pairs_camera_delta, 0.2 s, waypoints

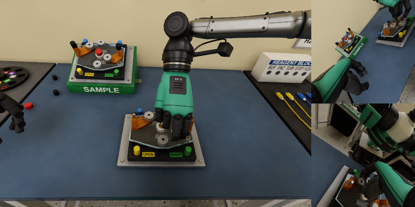R 51 62 375, -5 74 67, -4 67 -75, 18, tips 15 31 124, 24 65 125, 6 64 124, -10 41 61, -21 40 55. L -302 58 307, -6 73 68, -41 61 -68, 21, tips 15 -28 125, 24 -65 126, 6 -64 126, -10 -40 66, -22 -39 60. Base. Head -16 32. Camera 379, 6 -73 -69

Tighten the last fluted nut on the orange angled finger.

R: position x=+1 y=+0 z=-1 rotation rx=-1.0 ry=+5.4 rz=+5.8 grip=-15 thumb thumb_x=+3 thumb_y=+16 thumb_z=-5 index index_x=-1 index_y=-7 index_z=-2 middle middle_x=+0 middle_y=-7 middle_z=-2 ring ring_x=+0 ring_y=+1 ring_z=-2 little little_x=+0 little_y=+0 little_z=-2 | L: position x=+0 y=+0 z=+0 grip=+1 thumb thumb_x=+0 thumb_y=+1 thumb_z=+0 ring ring_x=+0 ring_y=+0 ring_z=-1 little little_x=+0 little_y=+0 little_z=+0 | base forward=+0 left=+0 turn_left=+0.0 | head pan=-0.2 tilt=-0.1
